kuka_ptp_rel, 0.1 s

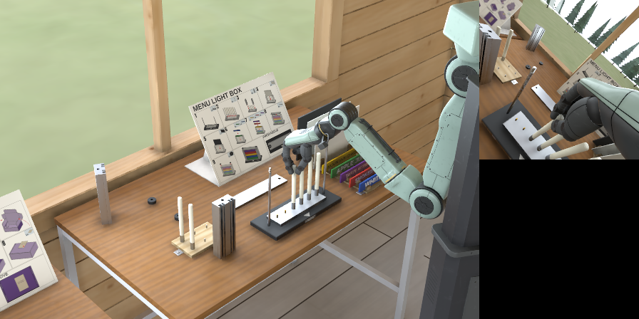R joints -41 2 124 3 -85 -5, 429 341 185, 7 4 -100, 69 72 8, 0, tips 20 46 148, 31 64 150, 7 66 148, -13 52 67. Torso joints 775. Base. Camera -1341 904 1344, 84 -18 -52, -21 -98 -1

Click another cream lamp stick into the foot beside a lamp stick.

PTP_REL {A1 0.06, A2 0.02, A3 0.39, A4 0.04, A5 -0.39, A6 -0.04}
SET_thumb({thumb_x -0.7, thumb_y -6.1, thumb_z 2.4})
SET_index({index_x 1.3, index_y 5.1, index_z 1.2})
SET_middle({middle_x 1.0, middle_y 5.0, middle_z 1.0})
SET_ring({ring_x 0.0, ring_y -2.1, ring_z 3.0})
